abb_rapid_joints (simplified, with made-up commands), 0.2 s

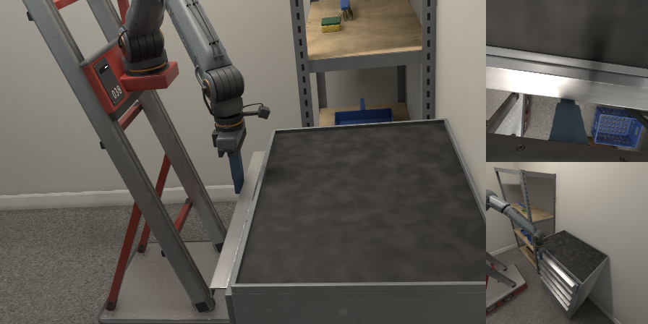R joints 56 50 79 0 52 -55, 421 -577 908, 0 1 -100, -1 -100 -1, 0. Torso joints 691. Camera 712 -1792 1570, -20 88 -43, 98 15 -14
MoveAbsJ [55.7,49.7,78.9,0.1,51.7,-55.4], v10, fine, tool0;
g_MoveTo 0.0;
Set_torso [690.7];

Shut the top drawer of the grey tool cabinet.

MoveAbsJ [55.0,50.5,77.4,0.3,52.2,-54.7], v80, fine, tool0;
g_MoveTo 0.3;
